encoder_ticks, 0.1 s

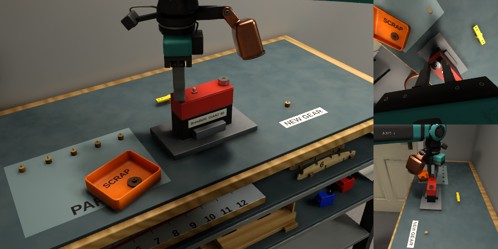R joints -39 13 80 0 86 154, 633 461 130, 0 0 -100, 90 -43 0, 28. Camera 6 755 520, 74 -36 -56, -45 -89 -2
1606,2200,2963,2050,3028,3805,28

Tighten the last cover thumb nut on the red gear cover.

1605,2201,2961,2048,3030,3385,28
